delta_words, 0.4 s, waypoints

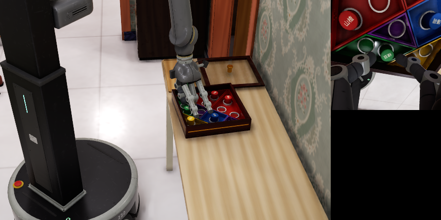R 86 1065 1468, 7 99 -13, 46 -15 -88, 36, tips 0 -30 176, 30 121 161, 0 29 178, -30 120 161. Base. Camera 1814, 0 60 80, 100 0 0

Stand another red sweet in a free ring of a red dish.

R left 4 up 24 away 87 ccw 7 open 1t500499500i500505496m500500500r500504497 B500500500
